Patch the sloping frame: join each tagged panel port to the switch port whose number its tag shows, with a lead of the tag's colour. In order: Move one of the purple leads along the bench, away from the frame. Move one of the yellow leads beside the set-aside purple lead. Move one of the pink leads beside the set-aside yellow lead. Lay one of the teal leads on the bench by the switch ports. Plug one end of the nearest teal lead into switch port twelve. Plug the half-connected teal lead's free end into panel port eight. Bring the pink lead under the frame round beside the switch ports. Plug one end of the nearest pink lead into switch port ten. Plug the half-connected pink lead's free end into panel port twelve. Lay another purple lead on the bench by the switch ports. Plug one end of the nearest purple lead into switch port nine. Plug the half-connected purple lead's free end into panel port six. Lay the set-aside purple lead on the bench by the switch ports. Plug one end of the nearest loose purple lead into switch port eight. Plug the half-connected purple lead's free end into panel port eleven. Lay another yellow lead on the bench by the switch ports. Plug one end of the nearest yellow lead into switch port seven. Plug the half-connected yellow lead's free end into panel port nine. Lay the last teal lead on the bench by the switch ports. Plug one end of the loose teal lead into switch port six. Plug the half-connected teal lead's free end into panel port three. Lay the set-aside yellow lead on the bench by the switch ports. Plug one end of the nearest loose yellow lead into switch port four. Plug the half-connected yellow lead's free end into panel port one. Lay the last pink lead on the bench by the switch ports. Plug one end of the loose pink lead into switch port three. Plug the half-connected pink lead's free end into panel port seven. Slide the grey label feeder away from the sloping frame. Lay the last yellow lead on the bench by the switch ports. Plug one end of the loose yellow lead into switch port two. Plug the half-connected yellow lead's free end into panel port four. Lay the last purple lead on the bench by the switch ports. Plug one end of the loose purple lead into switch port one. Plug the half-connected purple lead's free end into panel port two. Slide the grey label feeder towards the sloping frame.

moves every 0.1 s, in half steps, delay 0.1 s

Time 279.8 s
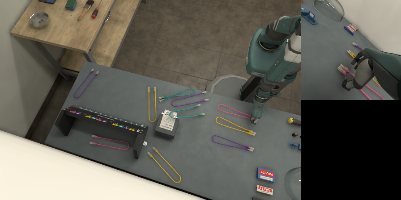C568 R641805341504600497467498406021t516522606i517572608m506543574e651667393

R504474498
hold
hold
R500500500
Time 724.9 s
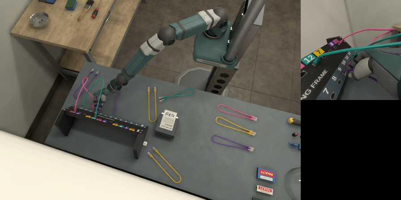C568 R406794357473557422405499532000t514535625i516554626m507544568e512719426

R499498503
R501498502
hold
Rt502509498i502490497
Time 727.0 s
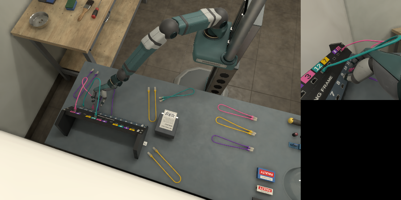C568 R409783359473557422405499532015t515526624i515569626m506543575e515706427

hold
hold
hold
hold
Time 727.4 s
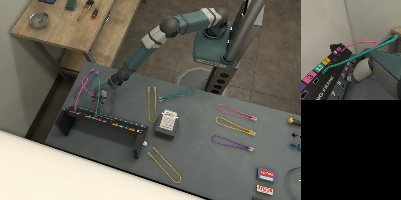C568 R410782359473557422405499532014t515526624i515567626m506543575e515706427

hold
hold
hold
hold
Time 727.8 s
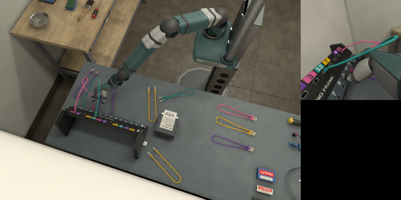C568 R410782359473557422405499532014t515526624i515567626m506543575e515706427

hold
R512508512497502499500
R526518523496504500500
R538526533494504501500
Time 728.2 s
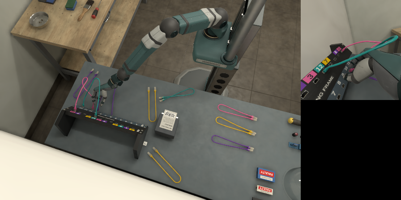C568 R410783360473557422405499532014t515526624i515567626m506543575e516705428

R543528535492504502500
R546532536490504502500
R546532536490504502500
R546532536490504502500
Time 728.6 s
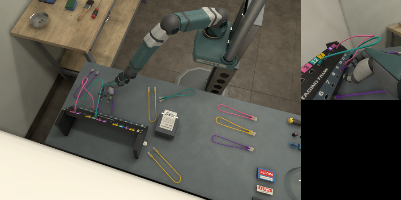C568 R419788367470552420406500535014t515526624i515567626m506543575e517701429

R546532536490504502500
R547534535490504502500
R549532534492504502500i500498500
R559526532492502502500t500504499i500494499m500500499
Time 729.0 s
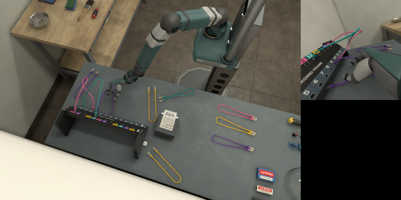C568 R428795374466545418408501539014t515526624i515567626m506543575e516700430

R572516526492500502500t499500500i500498500
R595502515494496501500t500501500
R615486505496492502500i500502500
R631478500498488501500m500500501
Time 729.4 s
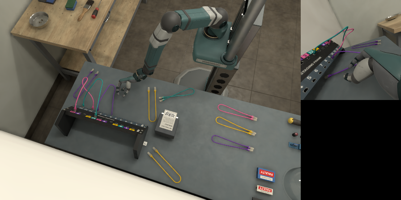C568 R440798380465541416408502539011t515528624i515564625m506543574e518697430

R635476496498486501500
R637474495498486501500
R634478494498484501500
R615492495500486500500
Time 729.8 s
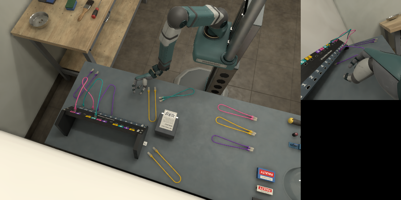C568 R470793381472540413405501531012t515528624i516565625m506543575e525688427

R588508494500488500500
R552526493
R522534494
R505524496
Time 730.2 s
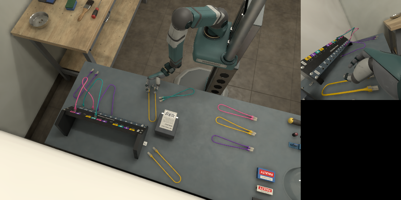C568 R488793381478540411403501524012t515528624i516565625m506543575e529688423

R501510497
R502502499500500500500
hold
hold
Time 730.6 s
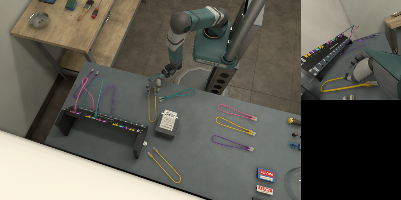C568 R489797380479539410403501523012t515528624i516565625m506543575e527691421

B506500500
B516500500
B528500500
B539500499
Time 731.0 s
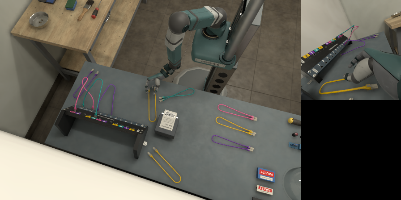C568 R487797381479539410403501523012t515528624i516565625m506543575e525691422

R497500499 B549500499
B557500499
B563500499
B567500499
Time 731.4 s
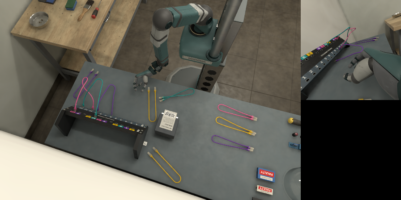C568 R465797388479539410403501523012t515528624i516565625m506543575e507691428

B569500500
B570500500
B567500500
B563500499
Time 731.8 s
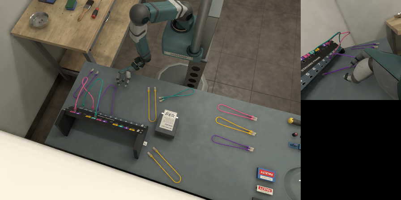C568 R438797397479539410403501523012t515528624i516565625m506543575e480691436

B556500500
B548500500
B539500500
B528500500
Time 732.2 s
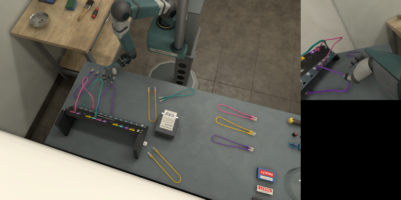C568 R416797403479539410403501523012t515528624i516565625m506543575e457691444

B517500500
hold
hold
hold
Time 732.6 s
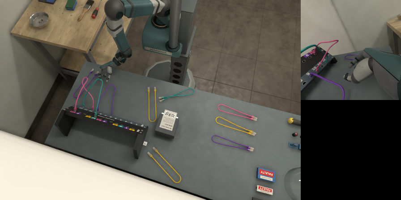C568 R410797405479539410403501523012t515528624i516565625m506543575e449691446

hold
hold
R500482500
R500458500
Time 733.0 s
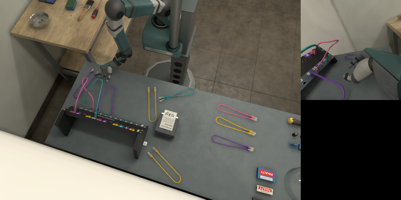C568 R411797405479539411403501523012t515528624i516565625m506543575e449691446

R501430502
R501408502
R502384499
R503370496
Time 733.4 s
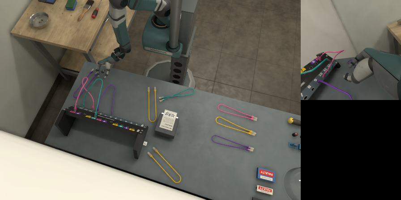C568 R410784405479539411403501523012t515528624i516565625m506543575e456678452

R507366486500496500500
R514370469500492500500
R530396437500484500500
R544428406500478500500
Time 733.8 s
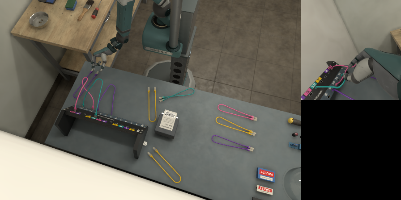C568 R413754401482539410402501520012t515528624i516565625m506543575e477658466

R554462384500474500500
R558486375498472501500
R562502374498472501500
R562512374500474500500
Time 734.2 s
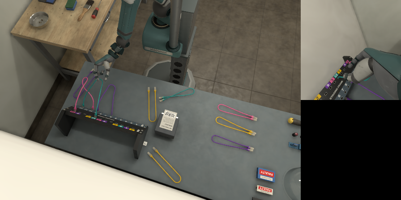C568 R423747381497539408400501504012t515528624i516565625m506543575e485656466

R559538382500476500500
R552570398498480501500
R535606433498488501500
R521630464500494500500
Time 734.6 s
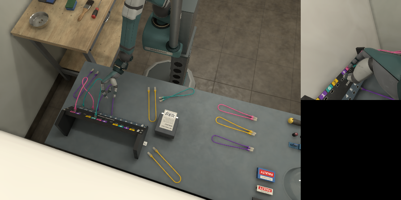C568 R436757356513539409401501487012t515528624i516565625m506543575e483663451

R509642487
R503644496
R498636501
R492624502
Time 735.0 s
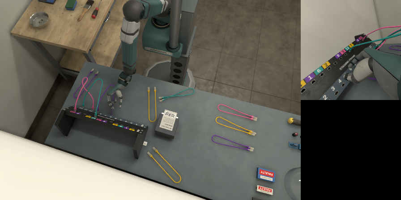C568 R437786353515539409401501485012t515528624i516565625m506543575e474681433

R475594503500504500500
R458566504500508500500
R454540506500508500500
R462526504500506500500
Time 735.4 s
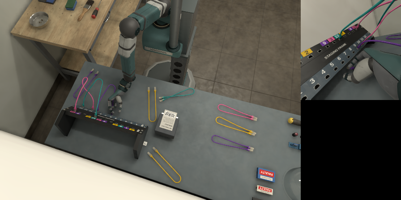C568 R433803353512539409401501487012t515528624i516565625m506543575e467699424

R478512501500504500500
R490504502
hold
hold
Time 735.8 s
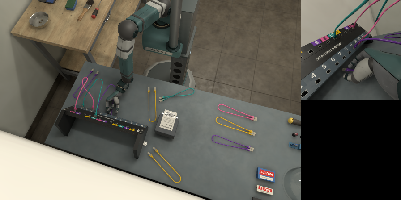C568 R428806353510539408401501490012t515528624i516565625m506543575e464703424

hold
hold
hold
R500498500
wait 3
R492504488497500499500
R484508475496502500500
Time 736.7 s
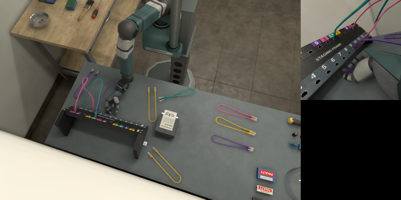C568 R428806353510539408400501490012t515528624i516565625m506543575e464703425

R483512473496502500500
R487516482497500499500
R491516491497500499500
R496516497
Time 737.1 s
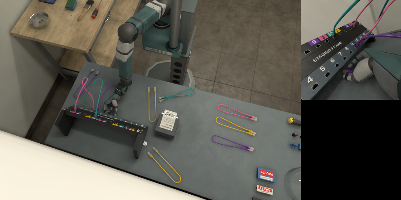C568 R425808348509536407400501490012t515528624i516565625m506543575e463708423

R498510501
R501504502500500500500
hold
Rm500500499
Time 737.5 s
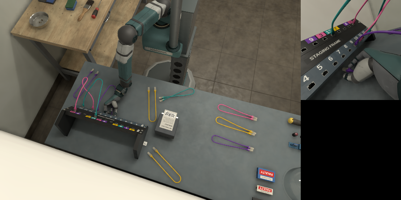C568 R424810348509536407400501491012t515528624i516565625m506543575e463710422

hold
hold
R500502500
hold
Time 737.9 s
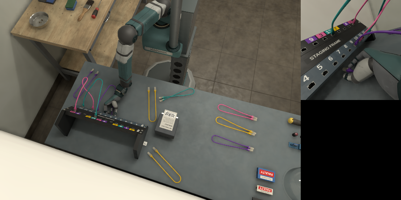C568 R424810348509536407400501491012t515528624i516565625m506543574e463710422

hold
hold
Rt499500500
Ri499501500
hold
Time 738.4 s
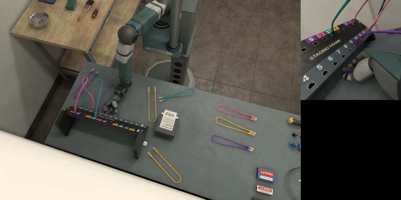C568 R424810348509536407400501491012t516528624i516565625m506543574e463710422

hold
Rm501500501
Rt500505500i500496500
hold
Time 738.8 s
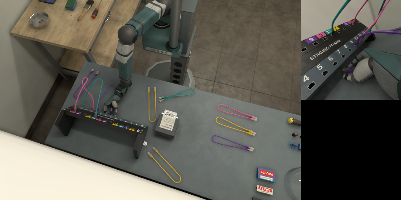C568 R424810348509536407400501491012t515528624i515565625m506543574e463710422

Rm499500500
Rt500504500i501495500
Rt499504500i500495500
hold
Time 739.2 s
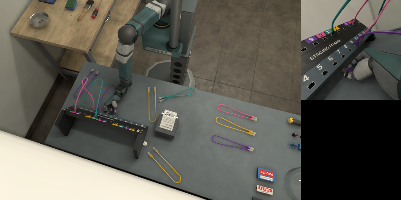C568 R424810348509536407400501491004t516533624i516561626m506543574e463710422

R500502500t499502500i499500500
Rt500506498i501493498m500500499
Rt500512496i502487496m500500497
Rt501517494i503482493
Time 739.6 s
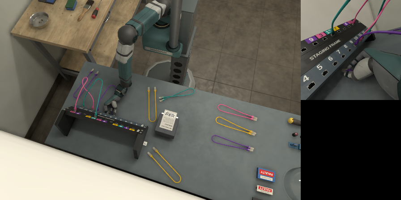C568 R424810348509536407400501491002t516534625i516560626m506543574e463710422

Ri503484494m500500497
Rm500500497
Rm500500497
Rm500500497
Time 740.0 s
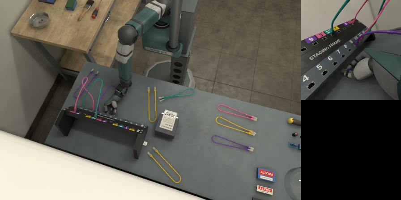C568 R424810348509536407400501491001t516535624i516558625m506544571e463710422

hold
Rm500500497
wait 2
Rt500514495i502486495m500500498
Rt500507497i501493497m500500501
Rt499498499i499503499m500501503
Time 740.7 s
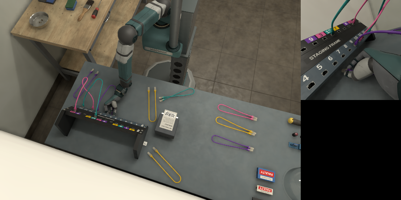C568 R424811348509536407400501491001t516535624i516558625m506544567e463710422

Rt499493500i499508500m500499507
Rt499492500i499508500m500499507
Rt499493501i499508501
Rt499495501i499506501m500500504
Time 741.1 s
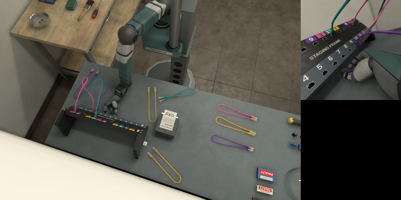C568 R424810348509536407400501491010t516529624i516564625m506543573e463710422

R500502500t499497501
Ri499503500
Rt499499500
hold
R500502500t499501500i499502500
Rt500507499i500496499m500500498
Rt500513497i501490498m500500497
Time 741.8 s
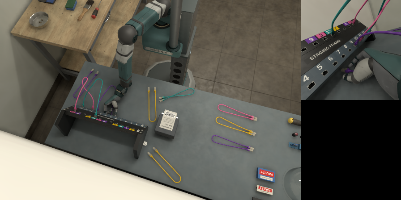C568 R424810348509536407400501491015t515526625i515568625m506543576e463710422

Rt501517495i502485496
R500500500t501512496m500500497
Rt499492502i499506502m500500501
Rt499489502i499508502m500500502
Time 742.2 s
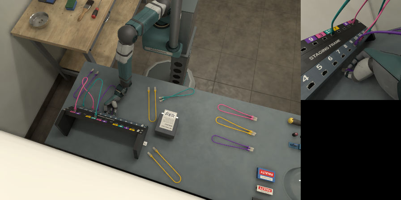C568 R424810348509536407400501491001t516536622i516560623m506544573e463710422

Rt499489502i499509502
Rt499492501i499504501m500500502
Rt499495501
Rm500501500
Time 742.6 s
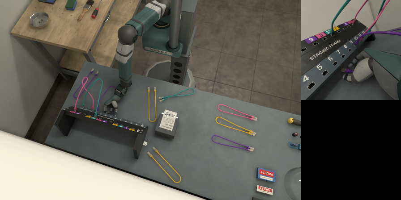C568 R424810348509536407400501491015t515525625i515567626m506543575e463710422

Rt499499500m500500499
Rt499501500
Rt499502500i499500500
Rt499503500
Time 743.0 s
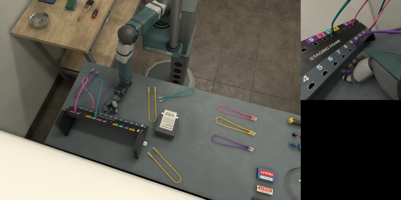C568 R424810348509536407400501491017t515523625i515567626m506544574e463710422

R500502496498500501500t499503500
R499502494t499503500
Ri500500499
R499502498501500502500t500502499
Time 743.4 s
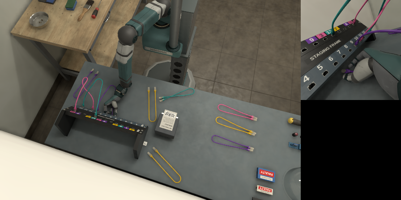C568 R424810347509535407400501491014t515526625i515566626m506543574e463711422

Ri500499500
R499500498500500500500t499502499
hold
Rt499505500i500495500
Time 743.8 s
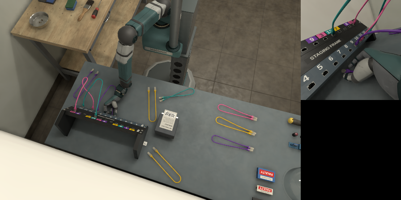C568 R424810347509535407400500491011t515528624i515566625m506543574e463711422

hold
Rt500504500i501494500
Rt500504500i501494500
Rt500504500i501494500
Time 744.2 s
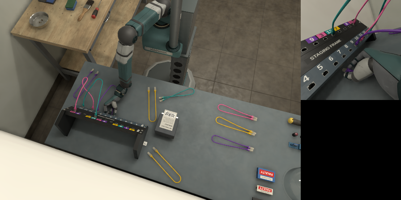C568 R424810347509535407400500490005t516532624i516561626m506543574e463711422

Rt500504499i501495499
Rt500510498i501490497m500500497
Rt500514496i502486495
Rm500500497
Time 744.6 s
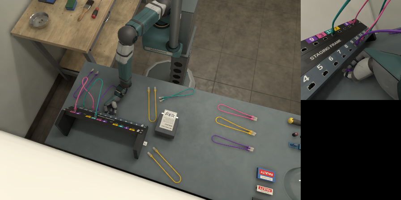C568 R424810347509535407400500490003t516533625i516558626m506544573e463711422

Rm500500497
Rm500500497
Rt500510497i502490497m500500497
Rt500509497i501492497m500500497
Rm500500497
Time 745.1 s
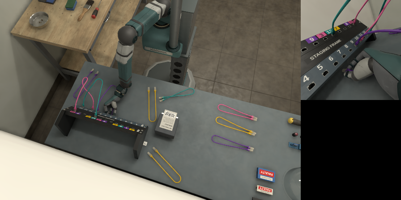C568 R424810347509535407400500490002t516534625i516558626m506544570e463711422

R501500502m500500497
Rm500500497
hold
R500500500t500509498m500500497
